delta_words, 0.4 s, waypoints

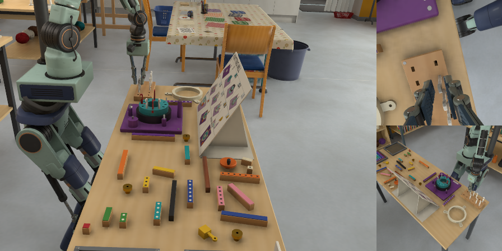R -202 598 1600, 0 100 0, -100 0 0, 20. Base. Camera 686, 2 46 89, 100 -4 0

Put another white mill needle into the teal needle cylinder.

R down 1 close 19 B500500500
